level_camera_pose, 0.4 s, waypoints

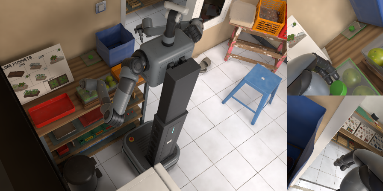R 83 1588 1673, 3 100 -8, -32 9 94, 96, tips 17 -13 122, 29 104 124, 6 107 125, -13 40 67. L -269 1615 1155, 1 100 3, 55 2 -84, 42, tips 17 -18 123, 26 -76 125, 6 -76 124, -13 -41 65. Base. Camera 1726, 6 82 57, 100 -7 0
R521897668503600492468509594096t500500500i500500500m500500500r500500500 L433904539501600503555502416042t500500500i500500500m500500500r500500500 B500500500

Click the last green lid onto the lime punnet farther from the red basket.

R520897668t500501500i500502500m500499500 L433900539501600503555502416050t500504500i500496500m500496500r500500501
